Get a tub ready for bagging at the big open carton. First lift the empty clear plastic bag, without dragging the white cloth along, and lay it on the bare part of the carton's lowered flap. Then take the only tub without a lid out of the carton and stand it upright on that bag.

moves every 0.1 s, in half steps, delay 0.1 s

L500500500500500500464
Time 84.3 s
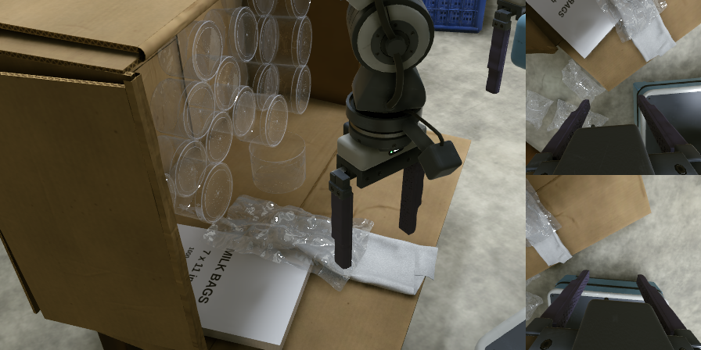C536 R585607448500600500584500554080e600472442 L524613370500600500584500554080e515477370

R509496506 L499502506500498500500
R522488514 L499504516500492497500
R546474529 L496510532499484496500
R570462545 L492516550498476494500
R590452559 L490522564497470492500
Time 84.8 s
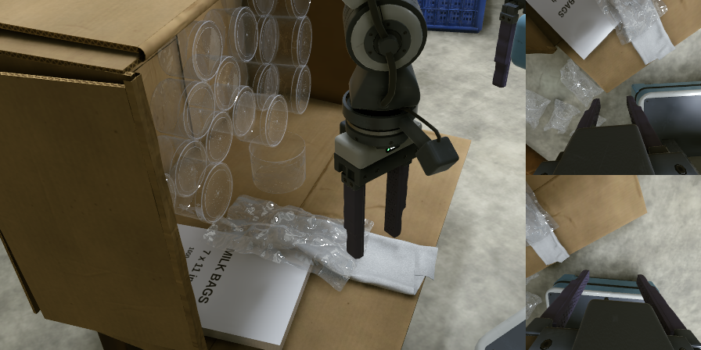C536 R589605450500600500584500554080e602470444 L524614373501600500581499558044e515477372

R599446564 L487524574496466491500
R592450559 L486526577495464489500
R577458548 L486528579493462490500
R554472533 L486528579493462490500
L486528579491462491500
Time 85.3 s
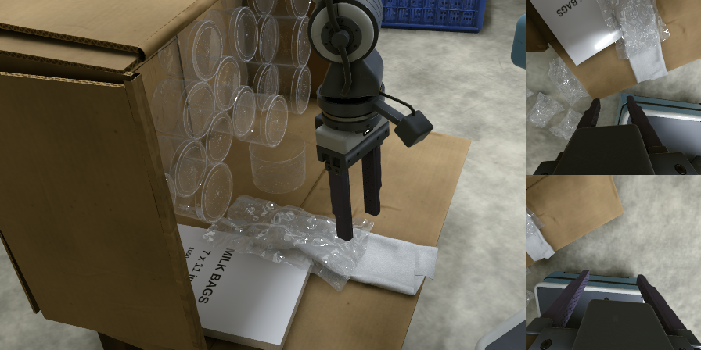C536 R605596461500600500584500554080e617461451 L521619387508600497566497575044e514482388

L486526577490462493500
L487524574488464494500
L485520565488468494500
L489516553489474495500
L494512536493482498500
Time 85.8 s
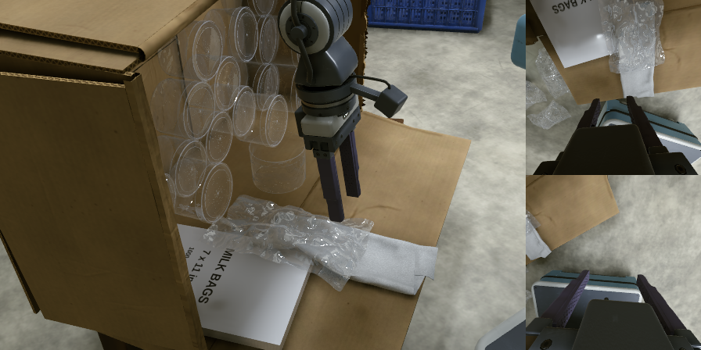C536 R608595463500600500584500554080e621460452 L519624401514599493546500589044e516488402

hold
hold
R502500499
hold
hold
hold
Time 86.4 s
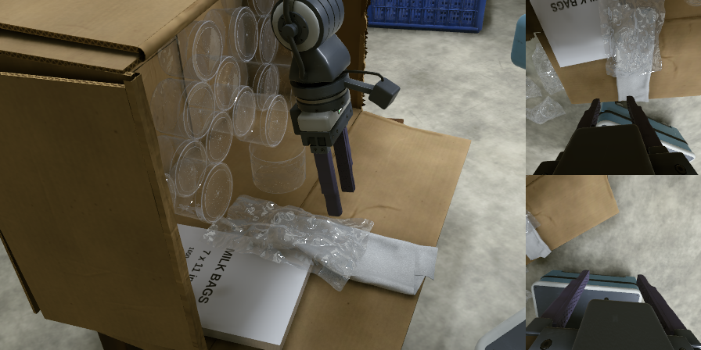C536 R608595463500600500584500554080e621460452 L518625405515598491541502591044e517490406

hold
R498498501 L498498501
Re506500495 Le502500496
hold
Re513504488 Le505500494
Re517504485 Le508500494
Re521508482 Le511502492
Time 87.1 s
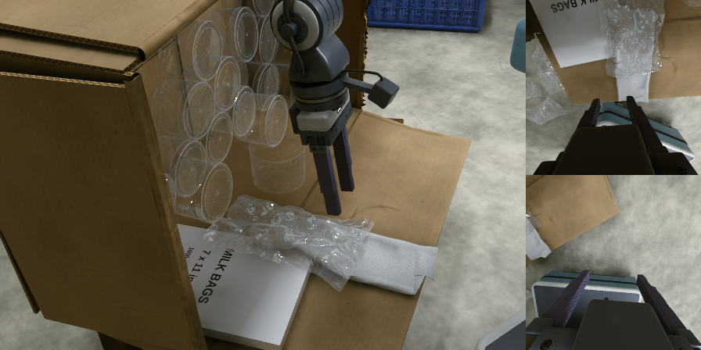C536 R608595463500600500584500554080e622460451 L518625405515598491541502591044e517490405

Re525508480 Le513502491
Re526510478 Le515502489
Re530512476 L502498499e516502488
Re533514474 Le518502487
R500498500e535516470 Le521504487
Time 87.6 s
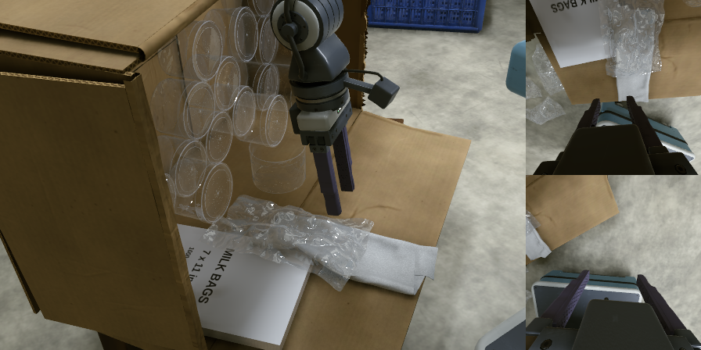C536 R608595463500600500584500554080e626462447 L518625405515598491541502591044e519490404

Re538520467 Le524506485
Re540522466 Le525506484
Re543526464 Le527508483
Re545530463 Le530510480
Re546534461 Le532510479
